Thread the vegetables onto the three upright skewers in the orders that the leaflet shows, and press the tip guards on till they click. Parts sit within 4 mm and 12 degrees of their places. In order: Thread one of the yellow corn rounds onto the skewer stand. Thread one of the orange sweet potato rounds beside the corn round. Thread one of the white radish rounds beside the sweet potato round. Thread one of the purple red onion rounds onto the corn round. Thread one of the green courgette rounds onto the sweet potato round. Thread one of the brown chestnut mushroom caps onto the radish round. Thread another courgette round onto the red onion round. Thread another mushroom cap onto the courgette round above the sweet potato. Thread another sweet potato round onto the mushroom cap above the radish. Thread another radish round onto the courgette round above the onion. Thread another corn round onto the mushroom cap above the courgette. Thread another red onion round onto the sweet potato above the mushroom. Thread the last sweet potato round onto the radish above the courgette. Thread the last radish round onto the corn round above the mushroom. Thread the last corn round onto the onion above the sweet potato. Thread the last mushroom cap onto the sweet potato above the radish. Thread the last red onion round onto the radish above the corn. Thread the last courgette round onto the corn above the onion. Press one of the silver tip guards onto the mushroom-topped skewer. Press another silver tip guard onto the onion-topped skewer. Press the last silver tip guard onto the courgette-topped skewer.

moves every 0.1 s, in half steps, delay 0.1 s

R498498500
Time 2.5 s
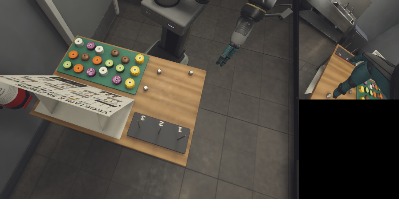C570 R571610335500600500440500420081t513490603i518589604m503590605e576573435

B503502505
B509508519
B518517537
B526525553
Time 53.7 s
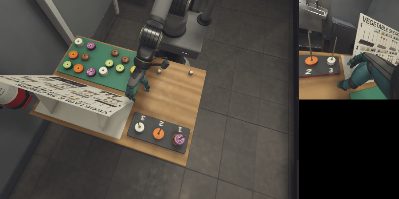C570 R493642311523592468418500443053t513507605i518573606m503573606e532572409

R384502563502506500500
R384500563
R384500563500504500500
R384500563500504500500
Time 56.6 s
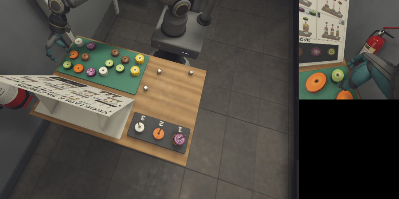C570 R400656362518592466411501454053t513507605i518572606m503573606e487597414

hold
R503512492
R508524483
R512538479
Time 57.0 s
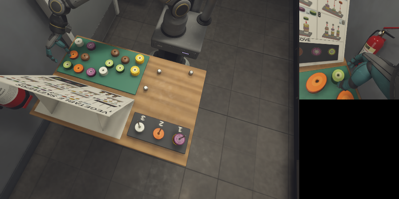C570 R401657361518592466411500454053t513507605i518572606m503573606e487597413

R510540481t500502500i500499500m500497500
R507538487t500504500i500497500m500495500
R503532494m500495500
R500520498t500504500i500496500m500494500
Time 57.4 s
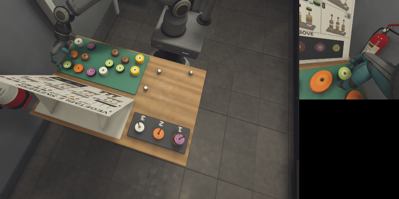C570 R402664358518592466411501454049t513509605i518571606m503569606e487598412

Rt500504500i500496500m500494500
Rt500504500i500496500m500494500
Rt500504500i500495500m500494500
Rt500499500i500495500m500498500
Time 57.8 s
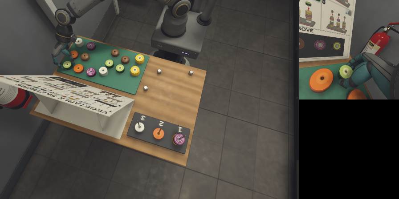C570 R402666358518592466411500454040t513512605i518566606m503563606e486599412

Ri500494500m500499499
Rt500504499i500498499m500497498
Rt500511499i500496499m500495499
Rt501515498i500495499m500495499
R500496500i500494499
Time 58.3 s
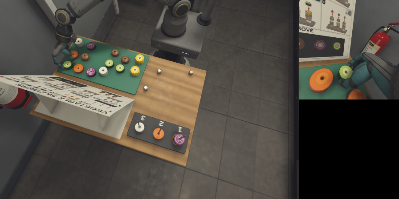C570 R402666358518592466411501454037t513513605i518563605m503561605e486599412

R502478498t500514498i500492499m501493499
R506456495m501493498
R527434483
R549422469500498500500
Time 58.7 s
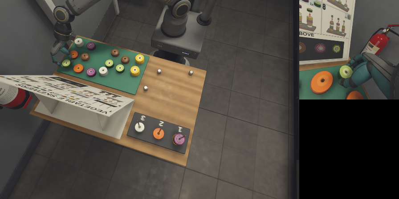C570 R403661358518592466411500454036t513513605i518562605m504561606e487598412

R576428453t501514497
R591440443500496500500t501515497
R601454438
R605462438500496500500
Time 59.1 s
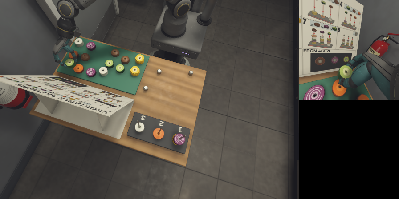C570 R416649350518592466412500453035t513514604i518562605m504561606e497588411

R606470436500496498500
R606474436500496498500
R606474434500496498500
R606474436500496500500
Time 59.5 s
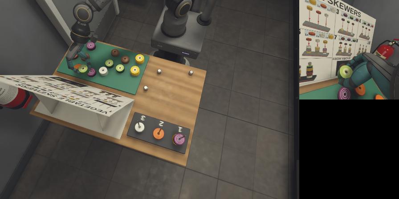C570 R435643338519592466413500451035t513514604i518562605m504561606e509579410

R606474436500496500500
R606476434
R606474432500496500500
R604474432
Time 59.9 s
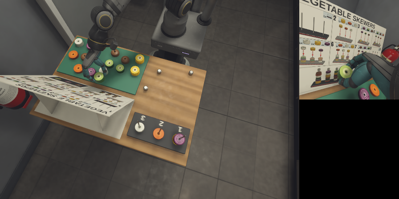C570 R452639328519592466414500449035t513514604i518562605m504561606e520575409

R604474432502496498500
R602472430500496498500
R600470428500496498500
R597470426500496500500
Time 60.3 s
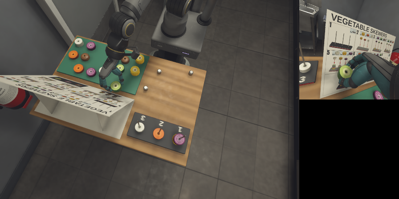C570 R473634313521592467415500447035t513514604i518562605m504561606e527573408

R597468422
R593466421500496500500
R588464417
R584462414
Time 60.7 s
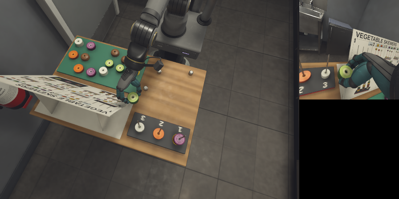C570 R490628299521592468416500446035t513514604i518562605m504561606e531574403

R582468408500496500500
R580474408
R572488417
R562496430498498500500
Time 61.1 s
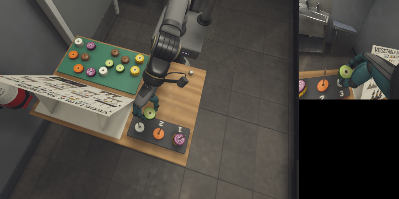C570 R505623283522592468417500444035t513514604i518562605m504561606e533579393

R543502450
R527504467
R513504485
hold
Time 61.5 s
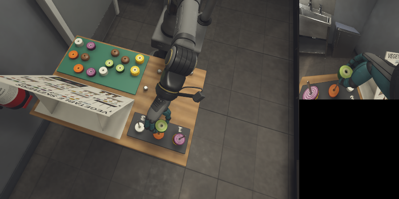C570 R513623274522592468418500443035t513514604i518562605m504561606e535586384

hold
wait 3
R496496500
hold
hold
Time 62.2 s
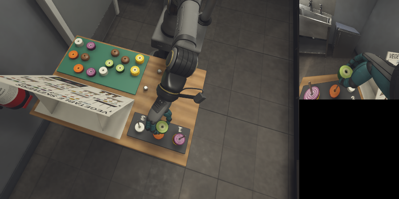C570 R513624274522592468418500443035t513514604i518562605m504561606e536586383

hold
R500510502
R502520502
R502526502
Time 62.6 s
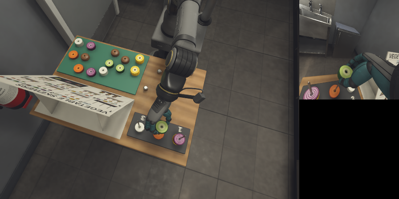C570 R513624274522592468418500443035t513514604i518562605m504561606e535586383

R500528502
R498534500
R498544500
R498564500
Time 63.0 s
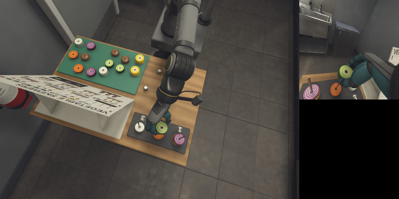C570 R513630274522592468418500443035t513514604i518562605m504561606e536586384

R500582500e497508492
R500596500
R498600500
R498590502
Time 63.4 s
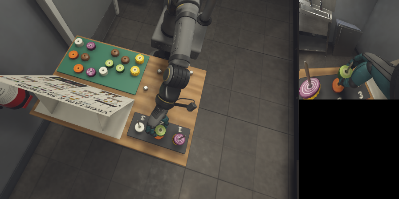C570 R513645274522592468418500443035t513514604i518562606m504561606e536587382

R498578502
R500556502
R498540500t501511499i499494499m500494498
R498522500t500504500i500498500m500498500
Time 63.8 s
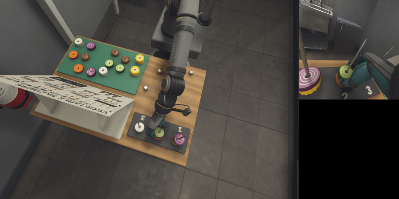C570 R513658274522592468418500443035t514514604i518562606m504561606e537590379

R498510500t500499500i500501500m500501500
Rt500499500i500502500m500502500
R500500500t500499500i500502500m500502500
Rt500498500i500502500m500502500
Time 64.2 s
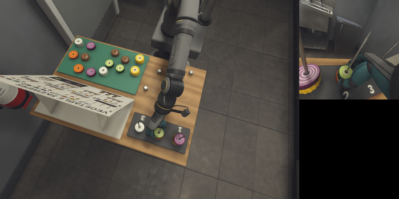C570 R513660274522592468418500443040t514511605i518564606m503563606e537591378

Rt500495500i500506500m500507500
Rt499493500i500508500m500510500
Rt499496500
R498496502
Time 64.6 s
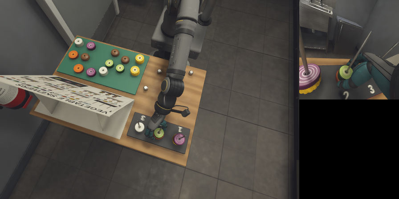C570 R513660274522592468418500443052t513506605i518571606m503571606e537591378

R496478502
R497458510
R503440536
R510432567i500501500
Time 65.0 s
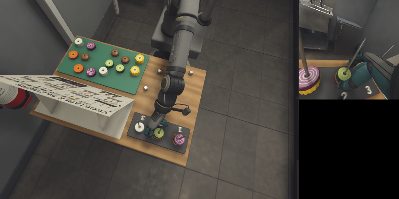C570 R513656275522592468418500443055t513506605i518573606m503573606e537590379

R503434592
R486442604
R456450603502498500500
R433456595502496500500
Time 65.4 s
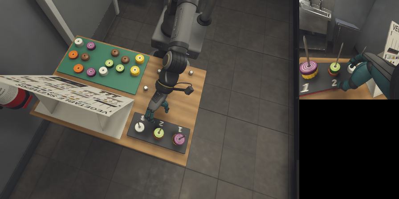C570 R513645291522592467418499443055t513505605i518573606m503573606e538579393

R416460586502494500500
R407464581502494500500
R403466580502494500500
R403470580502494500500
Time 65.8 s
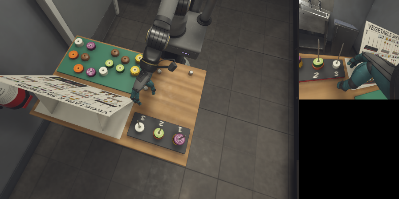C570 R498638306523592468420500441055t513505605i518573606m503573606e534572408

R408478585500494500500
R414486593500494500500
R423496600500494500500
R432504605502492500500
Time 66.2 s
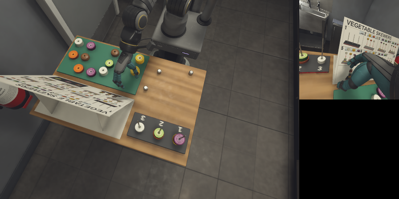C570 R482634322524592469422500438055t513505605i518573606m503573606e533571416

R440514610502492500500
R449520613
R457528615500494500500
R461534614500494500500
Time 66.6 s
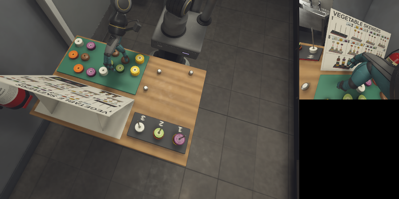C570 R472636343526592470424500435055t513505605i518573606m503573606e535570423

R461540612502492500500
R456544611502494500500
R454552607502494500500
R453556599502494500500
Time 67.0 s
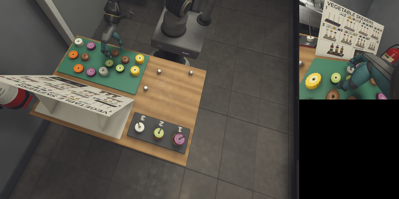C570 R465644363527592471427500432055t513505605i518573606m503573606e535569427

R458556584502494500500
R462550568
R470540547
R479528530
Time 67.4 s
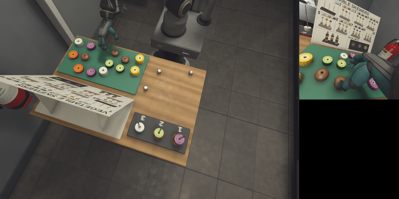C570 R458653378528592472429500430055t513505605i518573606m503573606e529570423

hold
hold
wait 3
R500500498
R502502496
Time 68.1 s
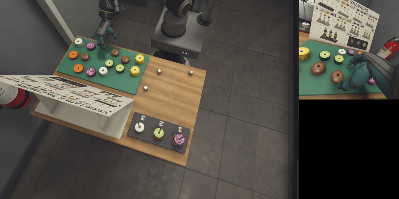C570 R456656381528592472429500430055t513505605i518573606m503573606e525571421

hold
R500500498500498500500
hold
hold
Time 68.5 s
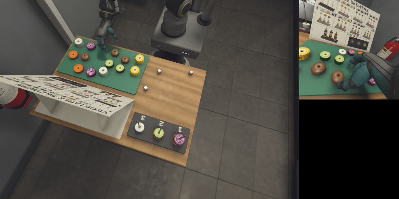C570 R456656381528592472429500429055t513505605i518573606m503573606e525571421

hold
R507512491
R513524487
R517538484
R513542487t500502500i500499500m500497500
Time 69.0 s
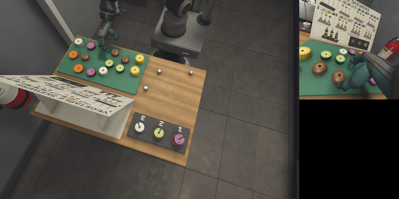C570 R457658380528592472429500429055t513505605i518573606m503573606e525571421

R507540491t500504500i500496500m500495500
R504532496m500495500
R500520498t500504500i500496500m500495500
Rt500504500i500496500m500494500
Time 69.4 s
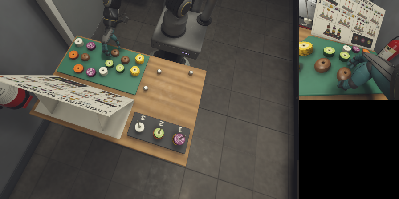C570 R459665378528592472429500429049t513508605i518571606m503569606e522572418

Rt500504500i500496500m500494500
Rt500504500i500495500m500494500
Rt500499500i500495500m500499500
Ri500494500
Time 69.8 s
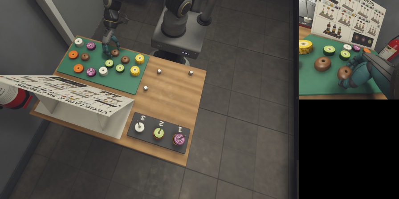C570 R459666378528592472429500429041t513511605i518566606m503564606e521573418

Rt500503499i500498499m500497499
Rt500510499i499497499m500496499
Rt501516498i499494499m500494499
R500496498i499492499m500495499
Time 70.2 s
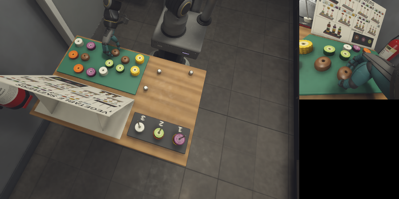C570 R459666378528592472429500429040t513510604i518563605m503563606e521573418

R500478498t501515498i500491499m500493499
R502452496i500491498m500493498
R509418485500504500500t500514498
R517398468500506500500
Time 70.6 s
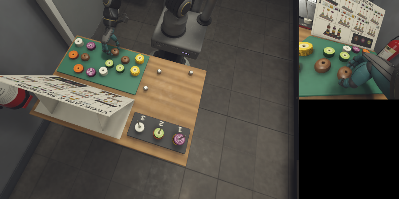C570 R459662378528592473429500429037t513513605i518562605m503562606e523572419

R529394445500508500500
R539406426500508500500
R549422409500508500500
R555436398500508500500
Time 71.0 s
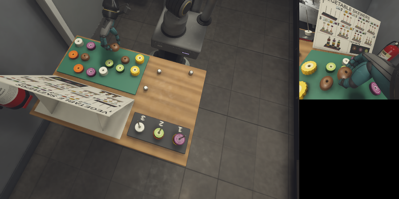C570 R464645370526592472426500432036t513513605i518562605m503561605e535569428

R558448390498508498500
R560458388498508498500
R561466386498508498500
R561470384500510500500
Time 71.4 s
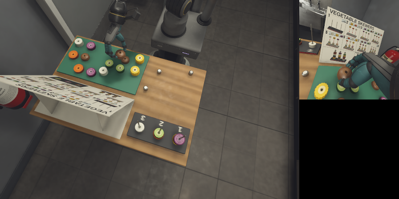C570 R474634351525592470423500436036t513513605i518562605m503561605e539569429

R561472384500510500500
R559472382498510500500
R557474382498508500500
R553474378498508500500
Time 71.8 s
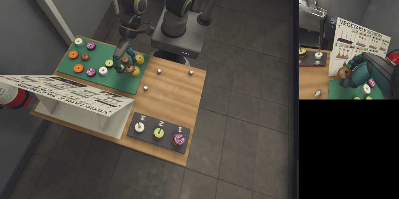C570 R484629330523592469420500440036t513513605i518562605m503561605e538569424

R546476377498510498500
R540478376498510498500
R530482373498510500500
R520488374498508500500
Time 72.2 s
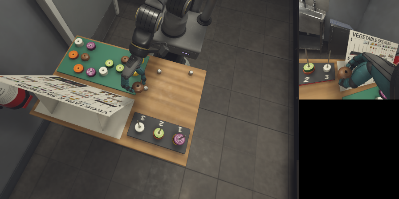C570 R493625307522592468417501445036t513513605i518561605m503561605e532572412

R505494383500508500500
R490500400498506500500
R483502429
R482504456498502500500
